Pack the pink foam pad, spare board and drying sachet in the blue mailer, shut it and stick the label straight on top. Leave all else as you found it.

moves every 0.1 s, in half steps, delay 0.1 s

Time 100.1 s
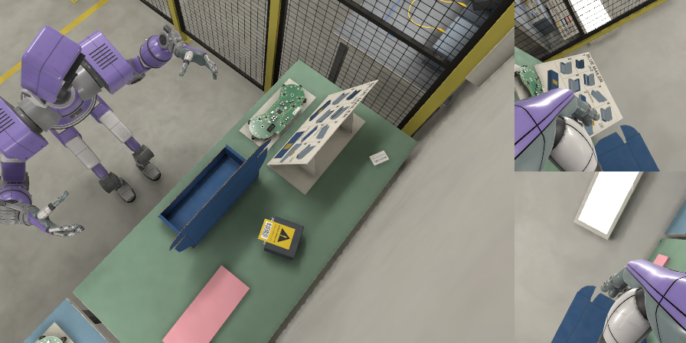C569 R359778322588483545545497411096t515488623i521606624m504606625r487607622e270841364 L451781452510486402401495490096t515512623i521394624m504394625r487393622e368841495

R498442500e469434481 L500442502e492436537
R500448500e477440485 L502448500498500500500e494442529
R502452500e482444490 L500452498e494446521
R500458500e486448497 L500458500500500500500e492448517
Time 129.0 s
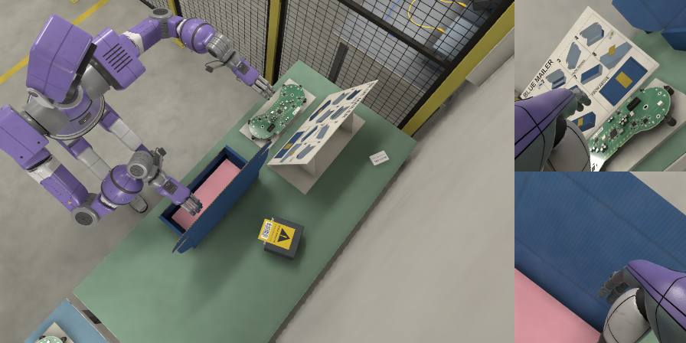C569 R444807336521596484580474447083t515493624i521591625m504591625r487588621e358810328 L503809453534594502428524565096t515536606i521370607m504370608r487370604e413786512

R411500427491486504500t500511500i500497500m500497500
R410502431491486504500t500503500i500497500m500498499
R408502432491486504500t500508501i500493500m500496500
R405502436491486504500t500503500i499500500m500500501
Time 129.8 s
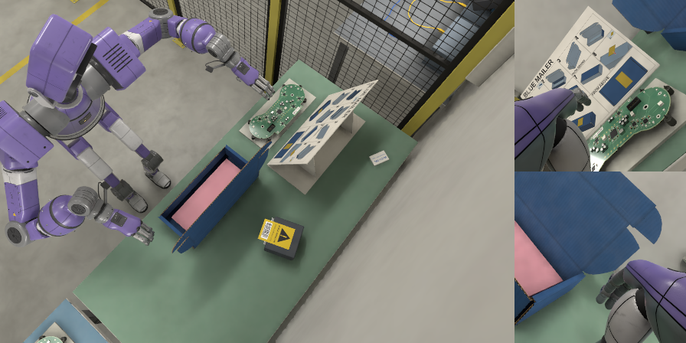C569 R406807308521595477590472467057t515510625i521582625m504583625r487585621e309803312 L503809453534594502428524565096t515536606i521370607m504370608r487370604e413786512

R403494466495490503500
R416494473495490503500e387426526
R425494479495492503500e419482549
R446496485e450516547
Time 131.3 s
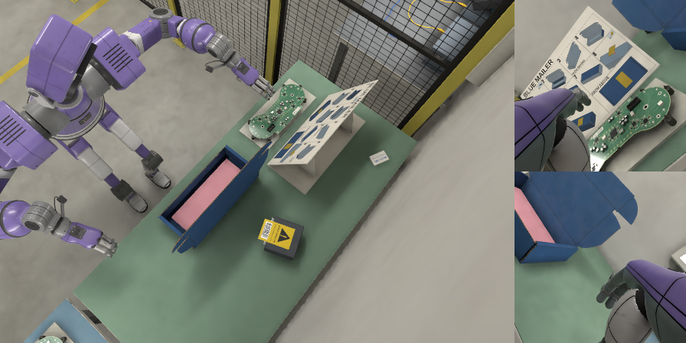C569 R379805299521594473594473478060t515509624i521584625m504584625r487585621e274788320 L503809453534594502428524565096t515536606i521370607m504370608r487370604e413786512

hold
hold
L535508480501500515500t500496503i500505504m500504503r500504504
L572514459502500531500t500491508i500511509m500509508r500509508
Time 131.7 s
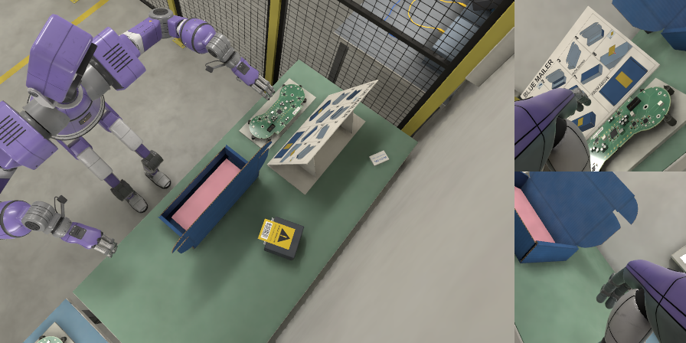C569 R379806299521594473594473478060t515509624i521584625m504584625r487585621e274788320 L503809453533594502428524565096t515536607i521370608m504370608r487370604e413786512

R502500498 L588516450503498537500t500491508i500504503m500502502r500506505
L585518454501498537500t500502498i500502501m500500501r500501501
L577526465501496533500t500499500i500504503m500504503r500504503e612338419
L575538470502496529500e600368390
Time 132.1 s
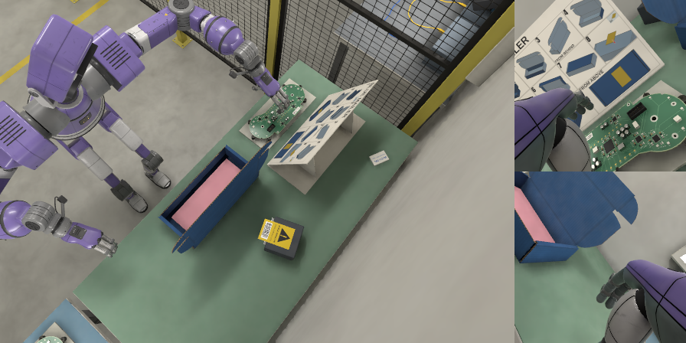C569 R379806299521594473594473478060t515509624i521584625m504584625r487585621e274788320 L519813443507600504424503565096t515531611i521377613m504374613r487376610e436764504

L559540469502496521500m500506504r500505504
L531526476500498510500t500498501i500502501
Lt500499501
Lt500499501
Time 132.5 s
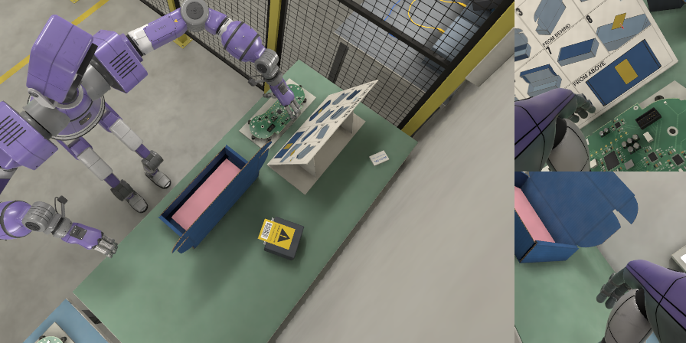C569 R379806299521594473594473478060t515509624i521584625m504584625r487585621e274788320 L528819439494600505423492564096t515528613i521382617m504381617r487381615e451746486

hold
Lt500498501
Lt500497501i500503501m500502501
Lt500489505i500507503m500505502
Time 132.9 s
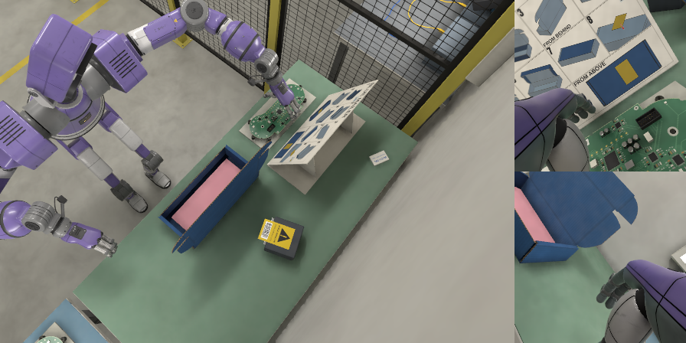C569 R379806299521594473594473478060t515509624i521584625m504584625r487585621e274788320 L528819439495600505423493564096t515525615i521383617m504381618r487381615e451746485

Lt500499501i500500501m500501500
Lt500502500i500496499m500498500
Lt500505498i500496498m500497499
hold
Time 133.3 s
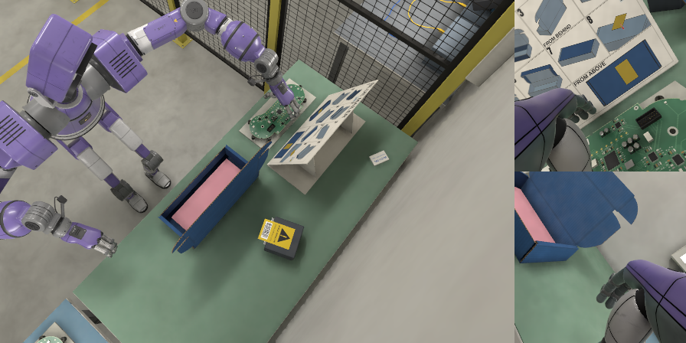C569 R379806299521594473594473478060t515509624i521584625m504584625r487585621e274788320 L528819439495600505423493564096t515523617i521383618m504382618r487381615e451746486

hold
L494530499500502500500
L491556496
L492562498500502500500
L496548499
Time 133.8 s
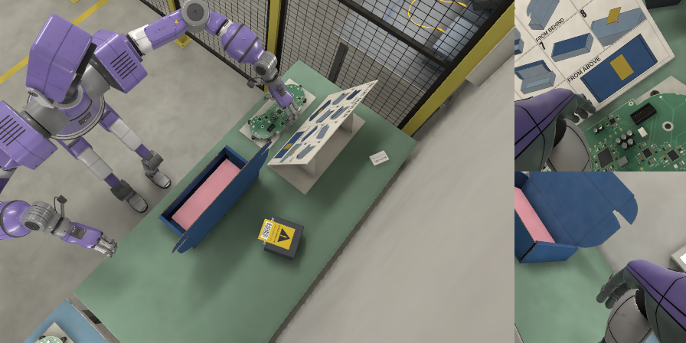C569 R379806299521594473594473478060t515509624i521584625m504584625r487585621e274788320 L527825439495600505424493564096t515524616i521382617m504382618r487381615e452747485

L497528504
L495512505
L495504505
hold
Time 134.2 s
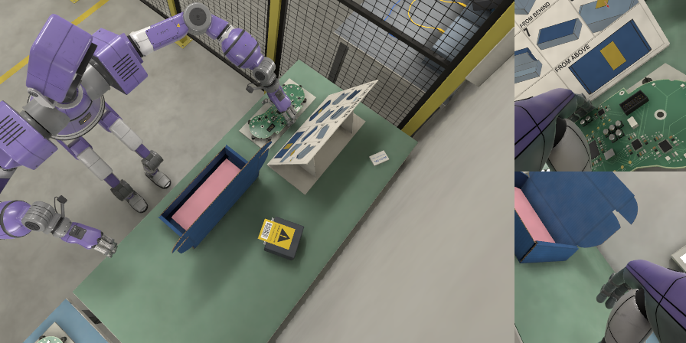C569 R379806299521594473594473478060t515509624i521584625m504584625r487585621e274788320 L526831439495600505424493565096t515524616i521382617m504382618r487381615e453749484

hold
hold
Lt490498501
Lt491488505
Lt491487505
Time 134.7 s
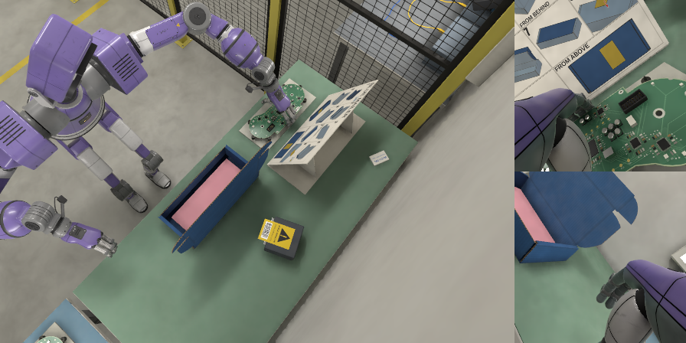C569 R379806299521594473594473478060t515509624i521584625m504584625r487585621e274788320 L526832439495600505424493565096t512524616i521381616m504382618r487381615e452749484

Lt495486504
Lt498483504
hold
hold
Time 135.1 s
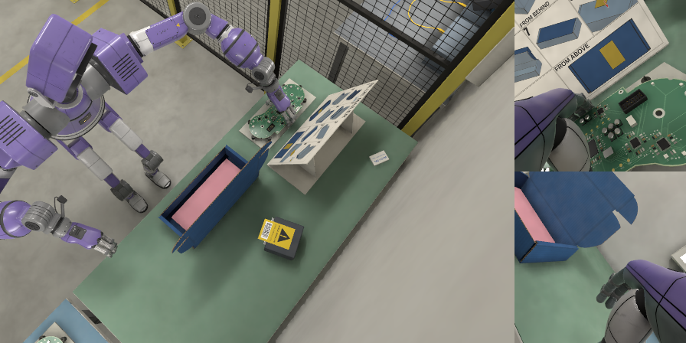C569 R379806299521594473594473478060t515509624i521584625m504584625r487585621e274788320 L526832439495600505424493565096t503506622i521381616m504382618r487381615e452749484

Lt500496501
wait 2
Lt501498500
hold
Lt499509498
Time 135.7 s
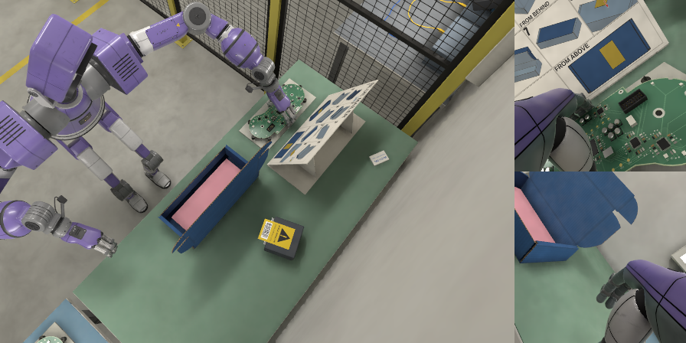C569 R379806299521594473594473478060t515509624i521584625m504584625r487585621e274788320 L526832439495600505424493565096t504497624i521380616m504382618r487381615e452749484

Lt499505499
hold
Lt500499500
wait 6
Lt500503499
Lt501494501
Lt502484503
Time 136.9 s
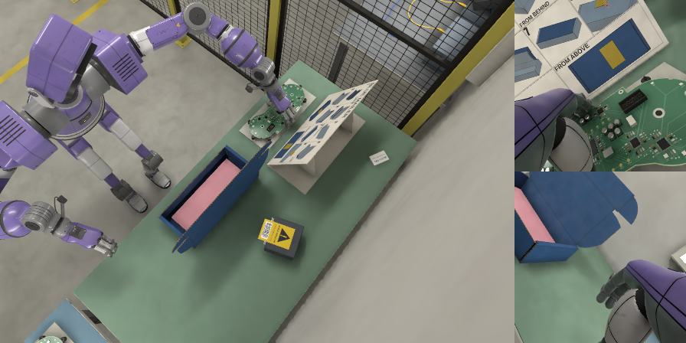C569 R379806299521594473594473478060t515509624i521584625m504584625r487585621e274788320 L526832439495600505424493565096t503502623i521380616m504382618r487381615e452749484

Lt502484503
Lt502487502
Lt503490502
Lt504492502r500501500
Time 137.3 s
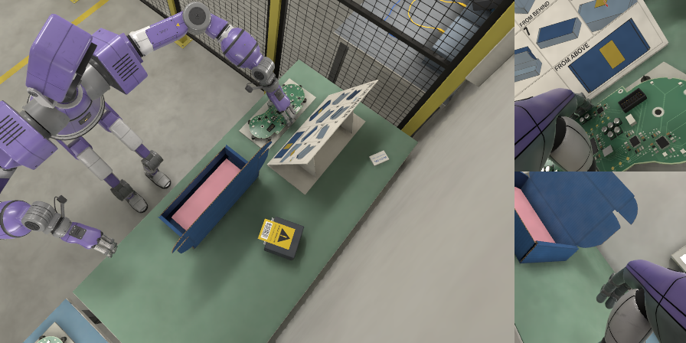C569 R379806299521594473594473478060t515509624i521584625m504584625r487585621e274788320 L526832439495600505424493565096t505494625i521379615m504381618r487380614e452749484

L500500498i500504502
Lt502492501
Lt501491501
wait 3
L500500500
L500494500
L500486500
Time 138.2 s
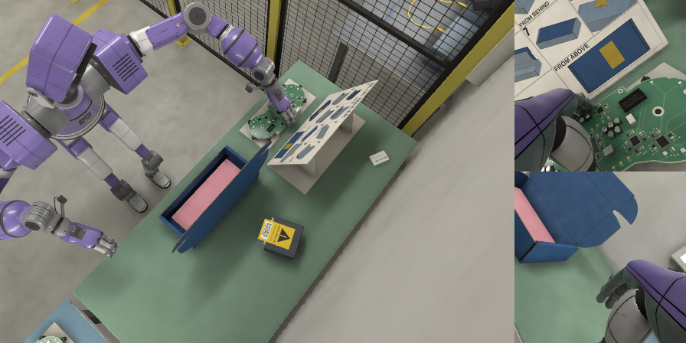C569 R379806299521594473594473478060t515509624i521584625m504584625r487585621e274788320 L526831439495600505424493565096t506494626i521379615m504381618r487380614e452749484

L500476500
L502466500
L502454500
L500448500
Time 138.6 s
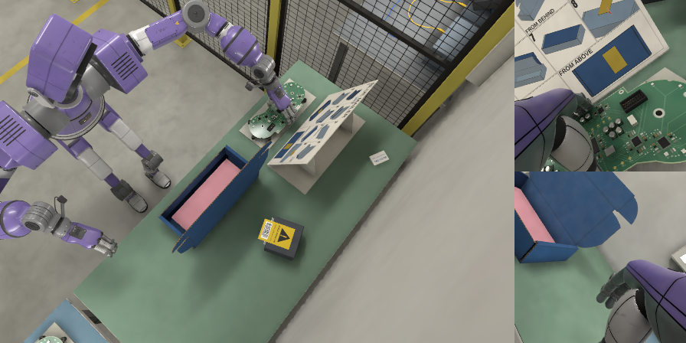C569 R379806299521594473594473478060t515509624i521584625m504584625r487585621e274788320 L526827439495600505424493565096t507494626i521379615m504381618r487380614e452748486

L498464500
hold
hold
L502500500
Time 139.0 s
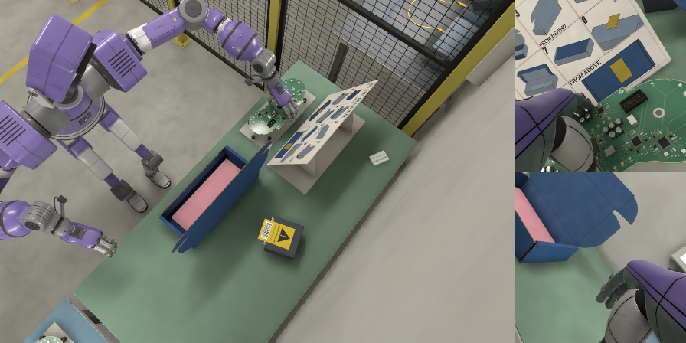C569 R379806299521594473594473478060t515509624i521584625m504584625r487585621e274788320 L526820439495600505424493565096t507494626i521379615m504381618r487380614e450747488

hold
hold
hold
hold
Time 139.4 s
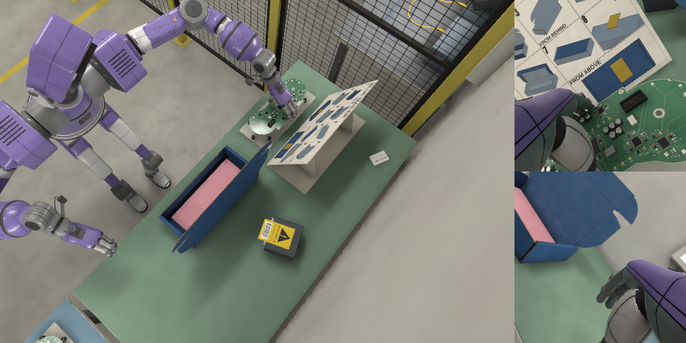C569 R379806299521594473594473478060t515509624i521584625m504584625r487585621e274788320 L526820439495600505424493565096t507494626i521379615m504381618r487380614e450747488

Le498516508
Le498524510
Le498524510
Re500502500 L500500498e497520505
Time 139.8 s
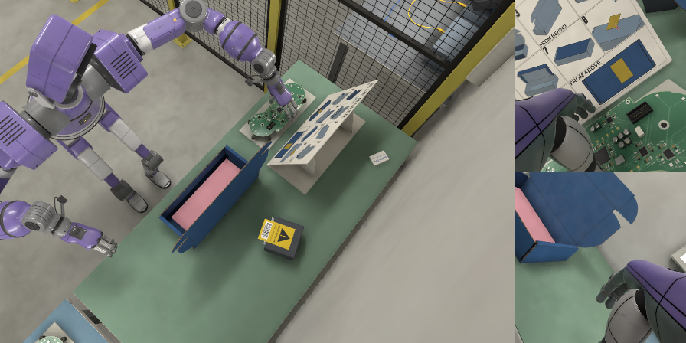C569 R379806299521594473594473478060t515509624i521584625m504584625r487585621e274788320 L526820439495600505424493565091t507488627i521382617m504381618r487381614e450749489

Le497518505
hold
Re500502500 Le497514504
hold
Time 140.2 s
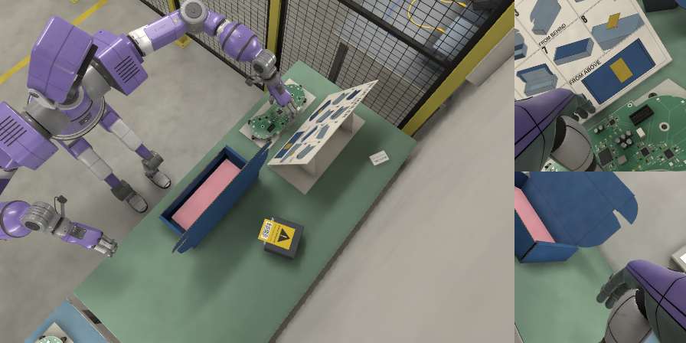C569 R379806299521594473594473478060t515509624i521584625m504584625r487585621e275789319 L526821439495600505424493565089t507486627i521383617m504381618r487381614e449752490

hold
L500500500
hold
hold
L477488475
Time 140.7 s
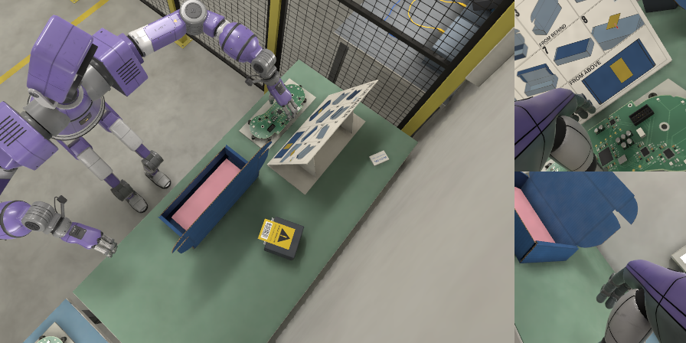C569 R379806299521594473594473478060t515509624i521584625m504584625r487585621e275789320 L526820439495600505424493565089t507486627i521383617m504381618r487381614e449754490

L452478447500500502500
L438472434
L439474437
L438476434500500502500
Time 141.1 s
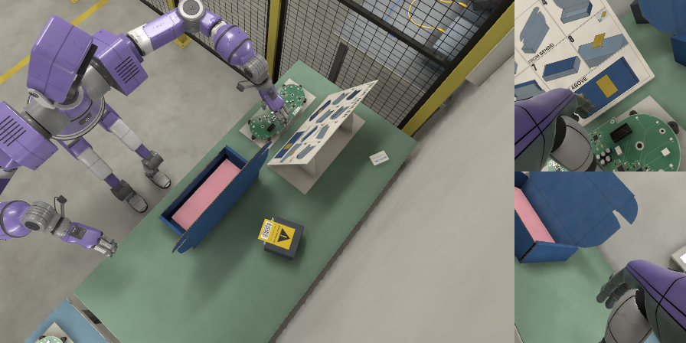C569 R379806299521594473594473478060t515509624i521584625m504584625r487585621e275789320 L517816429494600505424493565089t507486627i521383617m504381618r487381614e448753492

L438478432
L438480432
L438482432
L438484432500500502500e514492480
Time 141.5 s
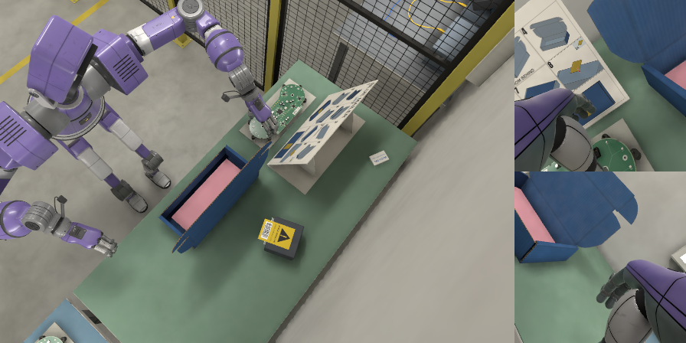C569 R379806299521594473594473478060t515509624i521584625m504584625r487585621e275789320 L504812415494600505424493564089t507486627i521383617m504381618r487381614e448751492

L440486433e517492475
L441488431e521488468
L443488431500500502500e522484462
L441490429e523482456
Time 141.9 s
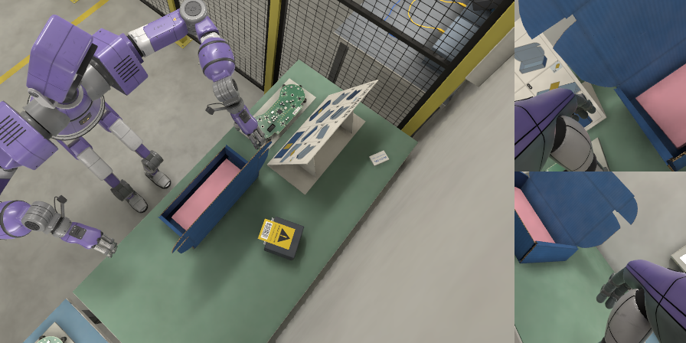C569 R379805299521594473594473478060t515509624i521584625m504584625r487585621e275789320 L492809401493600505424492564089t507486627i521383617m504381618r487381614e451749486

L441492429e525484448
L443494427500502502500
L444496425
L446500426500500502500
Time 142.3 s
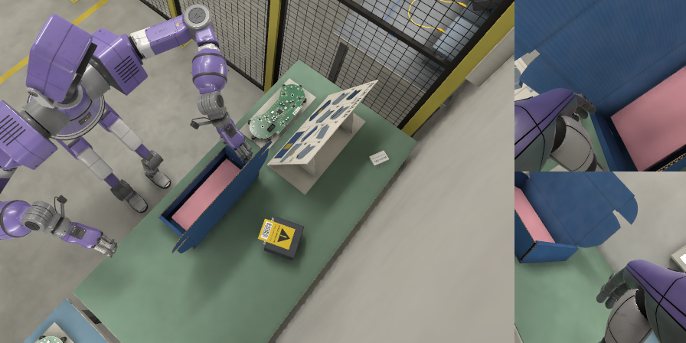C569 R379806299521594473594473478060t515509624i521584625m504584625r487585621e275789320 L480807386492600505424491565089t507486627i521383617m504381618r487381614e456746476

L448500426
L448504422
L450506423e515496417
L455510421500500502500
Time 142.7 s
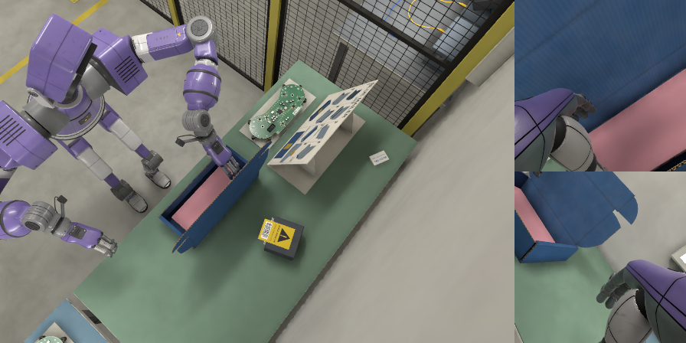C569 R379806299521594473594473478060t515509624i521584625m504584625r487585621e275789320 L469807371492600505424491564089t507486627i521383617m504381618r487381614e460741460

L457512418
L462514417
L465518421
L477512451
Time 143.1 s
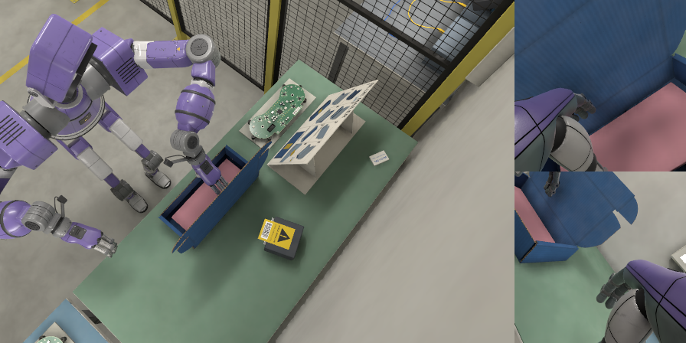C569 R379806299521594473594473478060t515509624i521584625m504584625r487585621e275789320 L460810354491599505424490564089t507486627i521383617m504381618r487381614e462741442

L491504482
L500500500
hold
L503498507t504517498i500505504m500506504r500506504
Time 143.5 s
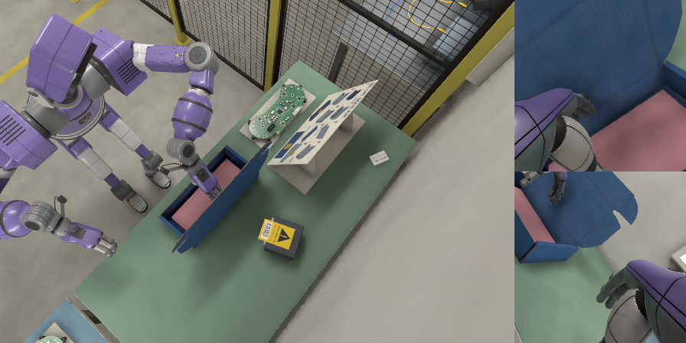C569 R379806299521594473594473478060t515509624i521584625m504584625r487585621e275789320 L459811349491599505424490564089t507486627i521383617m504381618r487381614e461741435

L508490540t508538490i500499500m500501500r500500501
L517478579t504535489m500499499r500499499e505496587
L520472602e500502608
L520474602t500507496i500499499
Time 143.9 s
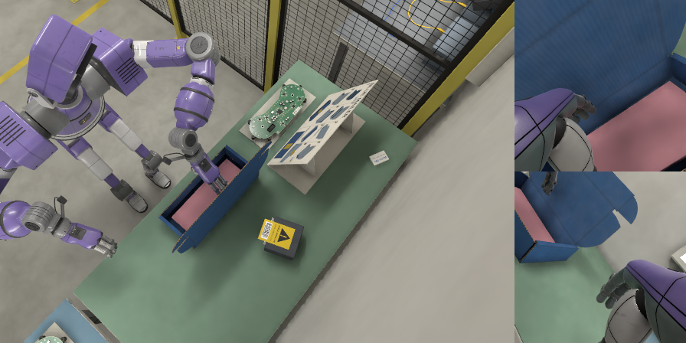C569 R379806299521594473594473478060t515509624i521584625m504584625r487585621e275789320 L461808360491600504424490564096t513520618i521382617m504382618r487382615e462741444

L522478600t502502499
L524480601
L528486604
L530492604
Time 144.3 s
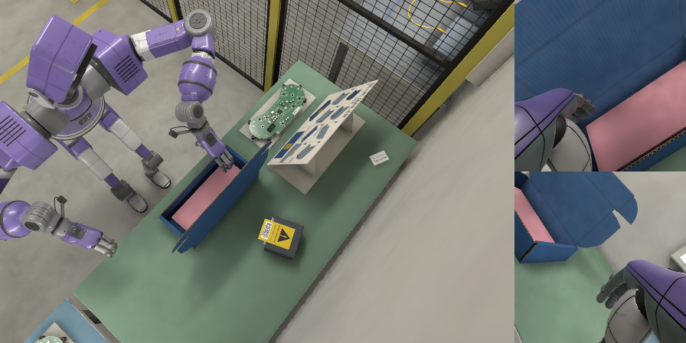C569 R379806299521594473594473478060t515509624i521584625m504584625r487585621e275789320 L465804381491600504424491564096t515524616i521382617m504382618r487381614e459742467

L532498602502500498500
L533500601
L535502599500500498500
L535502601500500498500
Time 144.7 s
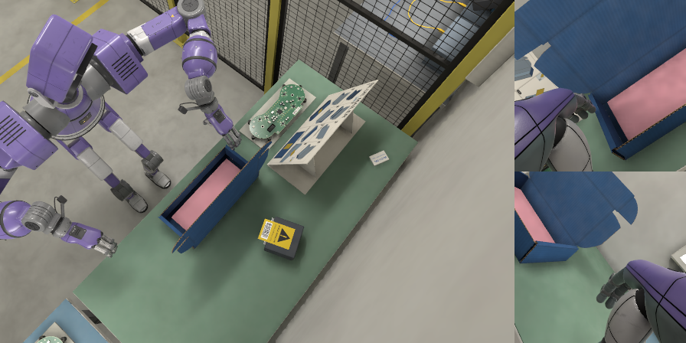C569 R379806299521594473594473478060t515509624i521584625m504584625r487585621e275789320 L472803402492600504424491564096t515524616i521382617m504382618r487381614e449748489

L535502601
L535502601501500496500e437544561
L537502601
L533502597
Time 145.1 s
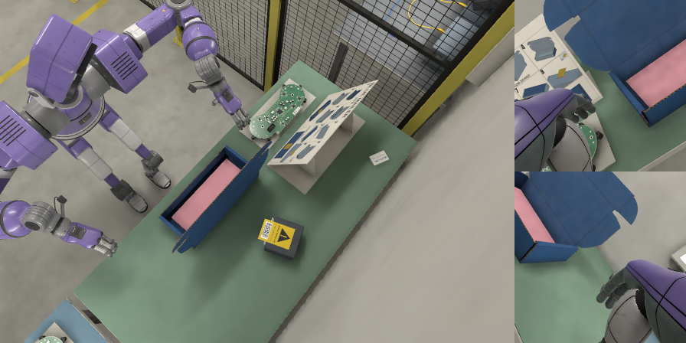C569 R379806299521594473594473478060t515509624i521584625m504584625r487585621e274789320 L479804423494600504424493565096t515524616i521382617m504382618r487381614e436758505

L521502559
L509502524
hold
hold
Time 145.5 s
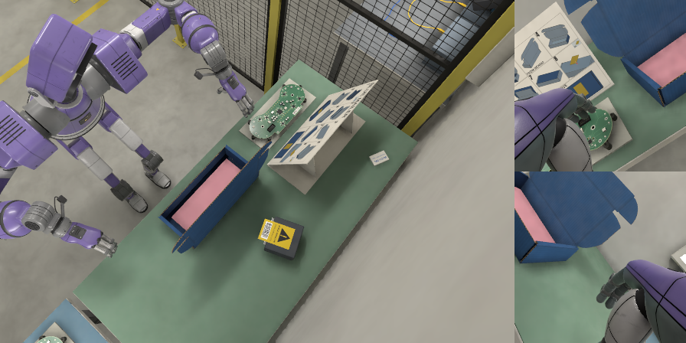C569 R379806299521594473594473478060t515509624i521584625m504584625r487585621e274789320 L483804434494600504424493565096t515524616i521382617m504382618r487381614e427763511

hold
hold
hold
Le500514498
Le501530494
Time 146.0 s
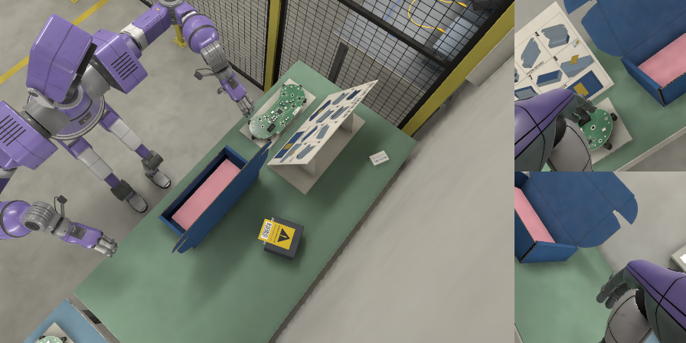C569 R379806299521594473594473478060t515509624i521584625m504584625r487585621e275789320 L483804434494600504424493565096t515524616i521382617m504382618r487381614e428763510

Le502536492
Le502534492
Le502536490
Le500542490
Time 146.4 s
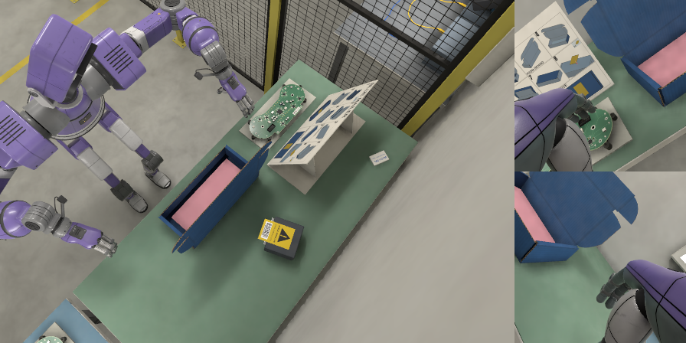C569 R379806299521594473594473478060t515509624i521584625m504584625r487585621e275789320 L483804434494600504424493565096t515524616i521382617m504382618r487381614e428769509

L500498500500500498500e501546484
Le502548482
Le503552476
Le504556472
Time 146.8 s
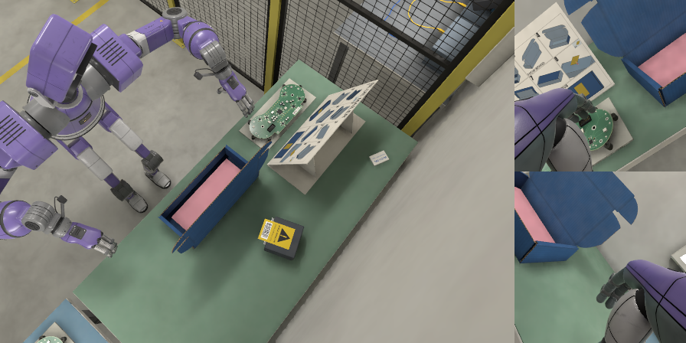C569 R379806299521594473594473478060t515509624i521584625m504584625r487585621e275789320 L483804434495600504424493564096t515524616i521382617m504382618r487381614e428779506

L502500500e505560464
Le504562460
Le506562452
Le505562446
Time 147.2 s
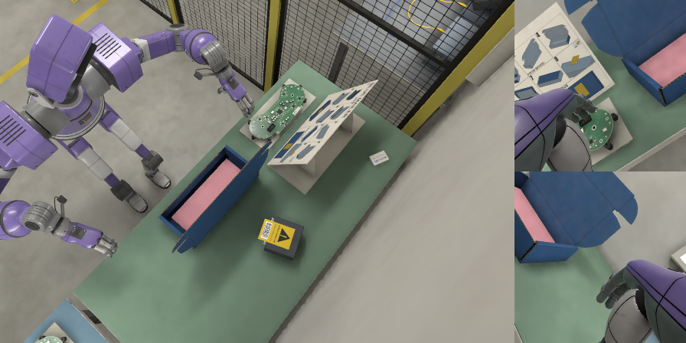C569 R379806299521594473594473478060t515509624i521584625m504584625r487585621e275789320 L483804434495600504424493565096t515524616i521382617m504382618r487381614e429791499

Le504544458
hold
hold
hold
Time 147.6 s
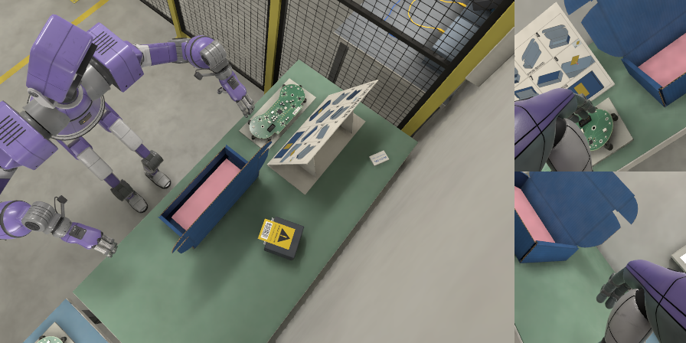C569 R379806299521594473594473478060t515509624i521584625m504584625r487585621e275789320 L483804433495600504424493565096t515524616i521382617m504382618r487381614e430800491

L544510505
L588522510
L614526513
L614524513
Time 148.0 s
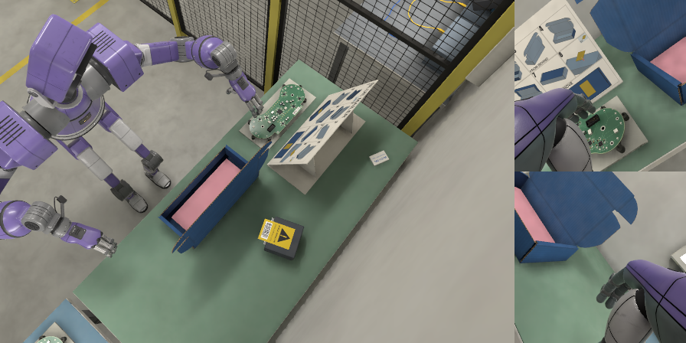C569 R379806299521594473594473478060t515509624i521584625m504584625r487585621e274789320 L494807435494600505424493565096t515524616i521382617m504382618r487381614e432798491

L614526513
L610532512e543480460
L606546511
L594552509
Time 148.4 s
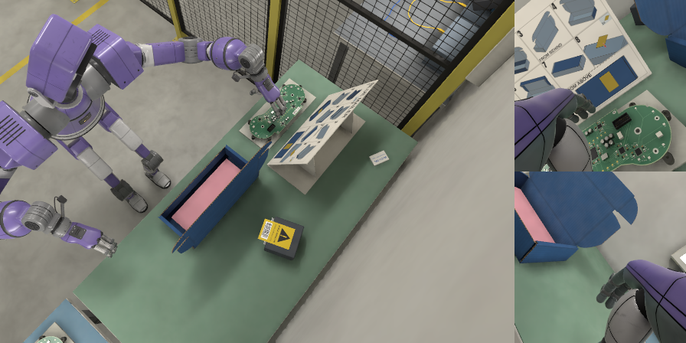C569 R379806299521594473594473478060t515509624i521584625m504584625r487585621e275789320 L517813437494600505424492565096t515524616i521382617m504382618r487381614e442791485

L560538506
hold
L502502500
L500500500
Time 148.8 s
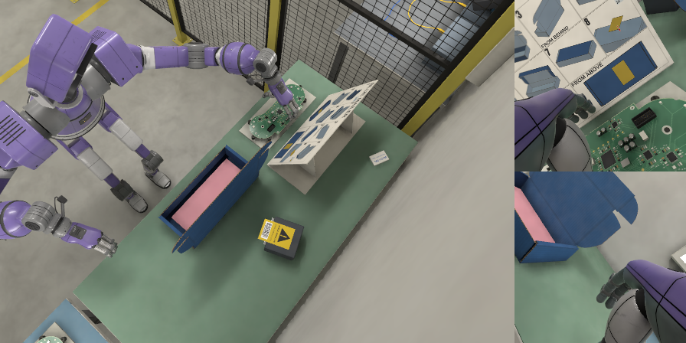C569 R379806299521594473594473478060t515509624i521584625m504584625r487585621e275789320 L527819438494600505424493565096t515524616i521382617m504382618r487381614e447790478

L502506500
L502530498
L501554496
L498558498
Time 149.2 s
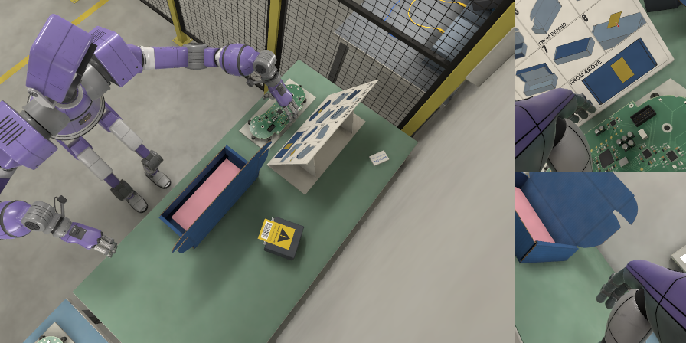C569 R379806299521594473594473478060t515509624i521584625m504584625r487585621e275789320 L527823438495600504424493565096t515524616i521382617m504382618r487381614e446791478

L500548500
L497530504
L493512505
hold
